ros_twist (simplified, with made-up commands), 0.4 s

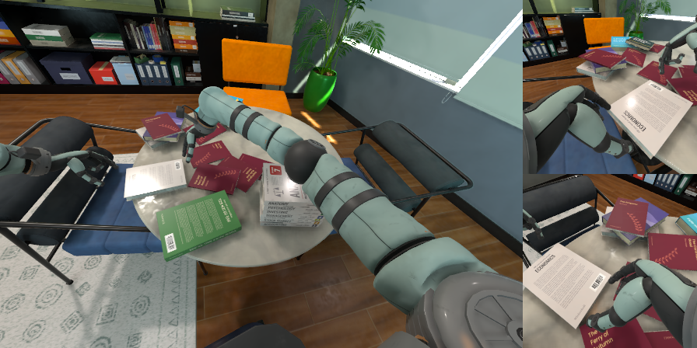R 680 -43 823, -43 48 -77, 89 10 -44, 41, tips 13 3 104, 13 76 105, 5 37 63. L 684 173 811, -33 -59 -74, -93 34 14, 41, tips 13 -3 104, 12 -76 105, 5 -37 62. Base. Head -25 34. Camera 207 -47 1243, 58 -34 -74, -40 -91 10

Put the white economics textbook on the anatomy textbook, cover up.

right_twist: {linear: {x: 0.007, y: 0.002, z: -0.004}, angular: {x: 0.00, y: 0.00, z: 0.00}}
right_gripper: {position: 0.041}
right_thumb: {thumb_x: 0.000, thumb_y: 0.000, thumb_z: 0.000}
right_index: {index_x: 0.000, index_y: 0.000, index_z: 0.000}
right_middle: {middle_x: 0.000, middle_y: 0.000, middle_z: 0.000}
left_twist: {linear: {x: 0.005, y: 0.004, z: -0.004}, angular: {x: 0.00, y: 0.00, z: 0.00}}
left_gripper: {position: 0.041}
left_thumb: {thumb_x: 0.000, thumb_y: 0.000, thumb_z: 0.000}
left_index: {index_x: 0.000, index_y: 0.000, index_z: 0.000}
left_middle: {middle_x: 0.000, middle_y: 0.000, middle_z: 0.000}
cmd_vel: {linear: {x: 0.000, y: 0.000}, angular: {z: 0.000}}
head: {pan: 0.00, tilt: 0.00}
